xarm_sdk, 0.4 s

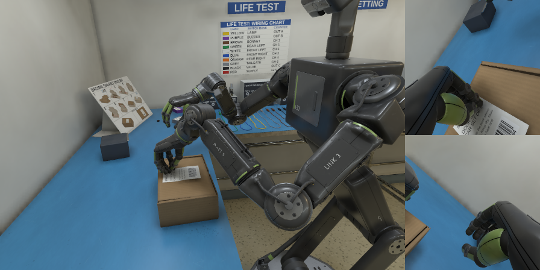R 529 -143 1079, 41 9 -91, 88 20 42, 15, tips 15 32 124, 21 62 125, 4 62 125, -12 62 121, -27 64 109. L 535 26 994, 6 -3 -100, -83 55 -7, 0, tips 14 -50 120, 23 -47 125, 3 -49 124, -13 -51 121, -27 -53 109. Base. Camera 488 683 1365, -8 -92 -38, -99 10 -4
right.set_servo_cartesian([529.2, -142.8, 1079.0, 154.9, 0.1, 102.8])
right.set_gripper_position(132)
right.move_thumb(15.1, 32.1, 124.1)
right.move_index(20.6, 61.8, 125.5)
right.move_middle(3.7, 62.1, 125.3)
right.move_ring(-12.4, 61.9, 121.4)
right.move_little(-27.3, 64.0, 109.4)
left.set_servo_cartesian([535.0, 26.4, 993.6, -176.0, 0.4, -123.5])
left.set_gripper_position(0)
left.move_thumb(13.7, -49.9, 119.7)
left.move_index(22.9, -47.3, 124.7)
left.move_middle(3.0, -48.6, 124.2)
left.move_ring(-12.7, -50.5, 121.3)
left.move_little(-27.2, -53.3, 109.4)
base.move(0.0, 0.0, 0.0)

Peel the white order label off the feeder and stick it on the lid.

right.set_servo_cartesian([528.1, -143.2, 1079.5, 154.9, 0.1, 102.8])
right.move_thumb(15.1, 31.6, 124.0)
right.move_middle(3.6, 62.3, 125.7)
right.move_ring(-12.4, 61.5, 121.2)
left.set_servo_cartesian([494.6, 24.5, 989.4, -175.9, 0.4, -123.6])
left.move_thumb(10.9, -43.9, 120.1)
left.move_index(24.5, -51.4, 125.7)
left.move_middle(2.7, -50.7, 125.9)
left.move_little(-27.2, -54.0, 109.4)
base.move(0.0, -0.1, 0.0)
